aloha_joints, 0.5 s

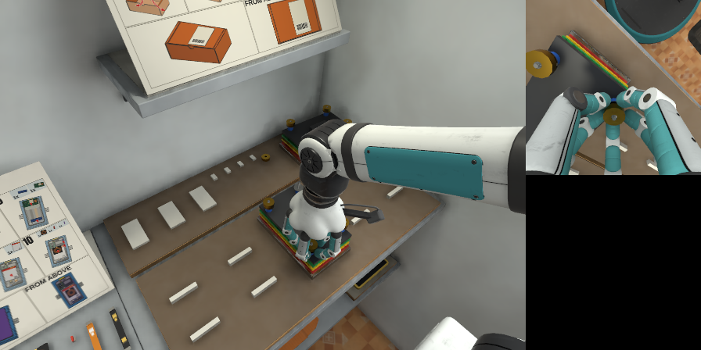R joints -4 -11 128 0 63 -73, 408 26 104, 0 0 -100, 23 97 0, 23, tips 0 -19 147, 19 -6 147, 11 16 147, -12 15 147, -17 -6 147. Torso joints 534. Base. Camera 186 309 648, 57 -42 -70, -60 -80 -1
[-0.070, -0.193, 2.238, 0.003, 1.095, -1.270, 0.15, 0.000, -0.019, 0.147, 0.019, -0.006, 0.147, 0.011, 0.016, 0.147, -0.012, 0.015, 0.147, -0.017, -0.006, 0.147, 0.534, 0.000, 0.000, 0.000]

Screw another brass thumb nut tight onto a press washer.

[-0.071, -0.193, 2.238, 0.001, 1.096, -0.964, 0.03, 0.000, -0.006, 0.139, 0.001, -0.001, 0.136, 0.001, 0.001, 0.136, 0.001, -0.001, 0.136, 0.003, 0.001, 0.135, 0.534, 0.000, 0.000, 0.000]
